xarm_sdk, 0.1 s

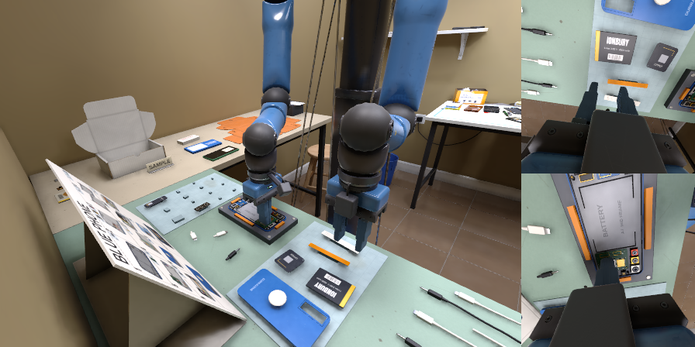R 453 47 835, 0 0 -100, -100 1 0, 0. L 450 282 903, 0 0 -100, 0 -100 0, 34. Base. Camera 834 442 1252, -61 -64 -46, -70 71 -6
right.set_servo_cartesian([453.3, 47.4, 835.5, 179.7, 0.0, -90.5])
right.set_gripper_position(0)
left.set_servo_cartesian([450.2, 281.6, 902.9, -179.9, -0.3, 0.1])
left.set_gripper_position(307)
base.move(0.0, 0.0, 0.0)

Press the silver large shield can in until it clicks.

right.set_servo_cartesian([453.4, 47.5, 835.2, 179.7, 0.1, -90.6])
left.set_servo_cartesian([451.8, 281.8, 901.6, -179.9, -0.2, 0.1])
left.set_gripper_position(669)
base.move(-0.2, -0.1, 0.0)
